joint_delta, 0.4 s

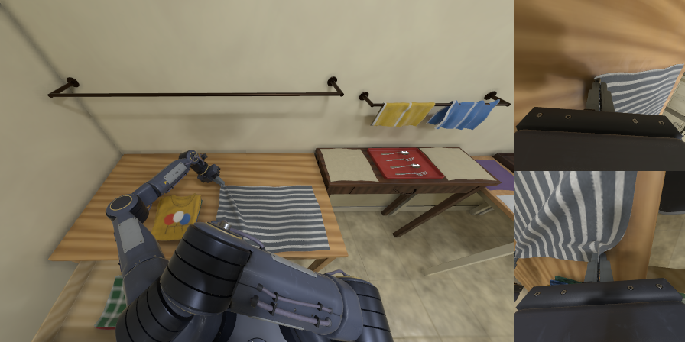R joints -82 73 -27 106 5 8 155, 327 167 860, 37 12 -92, -93 5 -37, 2. L joints 41 85 70 60 117 -72 -166, 610 192 858, 1 -54 -84, 1 -84 54, 2. Torso joints 586. Base. Head 0 49. Camera 51 3 1597, 66 0 -75, 0 -100 0

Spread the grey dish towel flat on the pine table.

R494526499474566501447498 L504507496480497492472498 B500500500 E499500
